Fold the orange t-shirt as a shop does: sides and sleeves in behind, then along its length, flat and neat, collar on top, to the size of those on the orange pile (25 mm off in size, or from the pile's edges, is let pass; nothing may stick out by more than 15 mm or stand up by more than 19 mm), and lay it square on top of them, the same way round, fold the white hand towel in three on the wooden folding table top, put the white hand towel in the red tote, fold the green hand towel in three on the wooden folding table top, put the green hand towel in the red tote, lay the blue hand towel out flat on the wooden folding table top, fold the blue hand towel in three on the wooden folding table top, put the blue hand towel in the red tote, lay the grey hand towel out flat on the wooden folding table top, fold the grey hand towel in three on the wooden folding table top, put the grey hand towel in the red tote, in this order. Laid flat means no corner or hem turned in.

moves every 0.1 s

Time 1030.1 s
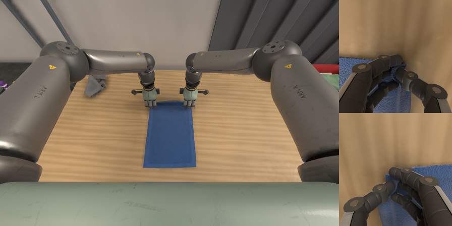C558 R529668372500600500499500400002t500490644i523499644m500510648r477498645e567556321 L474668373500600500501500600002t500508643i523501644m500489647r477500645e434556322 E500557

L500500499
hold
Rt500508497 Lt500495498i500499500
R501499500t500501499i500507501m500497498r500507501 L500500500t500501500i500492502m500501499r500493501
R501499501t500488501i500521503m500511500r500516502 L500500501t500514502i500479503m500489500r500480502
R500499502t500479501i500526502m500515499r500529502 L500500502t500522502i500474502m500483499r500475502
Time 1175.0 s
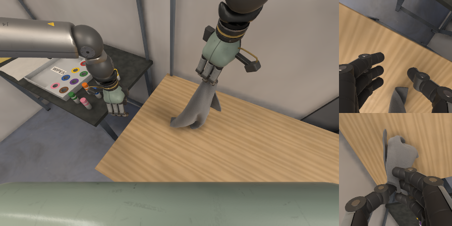C558 R534574331503598520429516432001t500493643i523504645m500512647r477505644e597488284 L448626337500600504508496600037t500528645i523474647m500473647r477474647e389527302 E500557

R515479478499489497500e515493479 L508499489
R515479479500489497500e514494479 L508500490499500500500
R515479479500489497500m500491497e513495479 L508500491498500500500
R514480479499489497500e512496479 L508499491
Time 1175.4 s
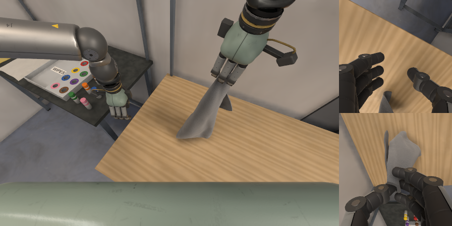C558 R540566323503598520440518422001t500493643i523504645m500512647r477504644e603485274 L451626334500600502508498600037t500528645i523474647m500473647r477474647e390527303 E500557

R513481480499489497500e511497480 L507499490499500500500
R511483483500491498500e509497483 L506499491499500500500
R509486486500494498500 L505499493499500500500
R505493492499497499500 L503499496
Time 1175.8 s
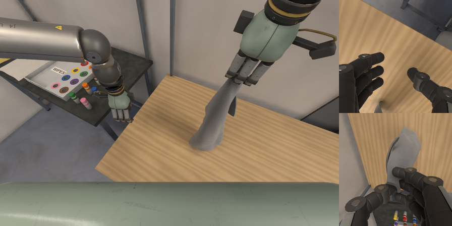C558 R545559315504598520453520414001t500493643i523504645m500512647r477504644e608484266 L454626331500600500508500600037t500528645i523474647m500473647r477474647e392527304 E500557

R501498497
hold
hold
hold
